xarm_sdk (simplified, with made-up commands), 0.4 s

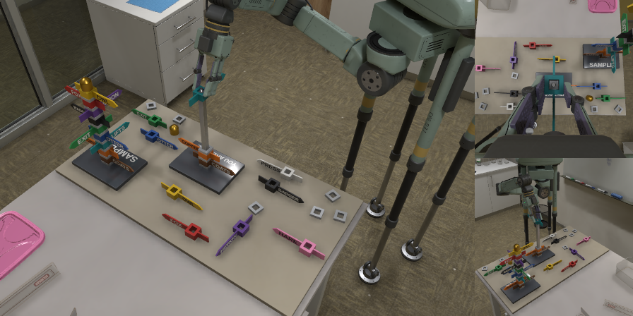R 749 -109 1080, 38 23 -90, 51 -86 0, 33. Base. Camera 1079 808 1802, -30 -63 -72, -91 42 0
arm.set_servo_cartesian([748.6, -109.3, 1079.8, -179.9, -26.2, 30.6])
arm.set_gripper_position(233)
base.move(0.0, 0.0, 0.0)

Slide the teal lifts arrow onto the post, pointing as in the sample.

arm.set_servo_cartesian([748.9, -109.0, 1001.7, -179.8, -26.2, 30.5])
arm.set_gripper_position(170)
base.move(0.1, -0.2, 0.0)
